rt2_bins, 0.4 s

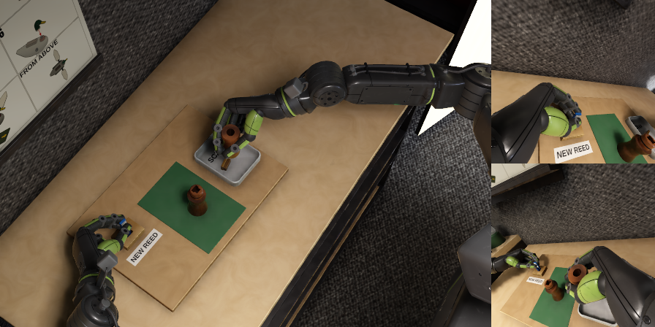R 555 -164 886, 7 79 -61, 100 -9 -1, 0, tips 15 38 123, 24 52 124, 6 52 124, -10 45 57, -22 42 51. L 652 39 817, -8 -86 -50, -100 9 0, 1, tips 15 -40 124, 24 -56 125, 6 -56 125, -10 -40 62, -21 -40 56. Base. Camera 201 418 2006, 23 -44 -86, -86 -51 3

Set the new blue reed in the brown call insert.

0 128 128 128 128 128 128 254 128 128 128 128 128 128 128 128 128 128 128 128 128 128 128 126 124 150 133 126 128 254 128 128 128 128 128 128 128 128 128 128 128 126 127 128 126 128 128 128
